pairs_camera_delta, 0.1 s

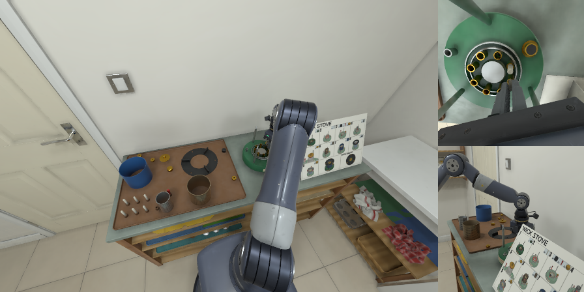R 293 0 898, 0 71 70, 79 -43 44, 8. Base. Head -16 45. Camera 747, 0 -70 -71

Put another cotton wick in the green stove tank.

position x=+0 y=+0 z=+0 grip=+14 | base forward=+0 left=+0 turn_left=+0.0
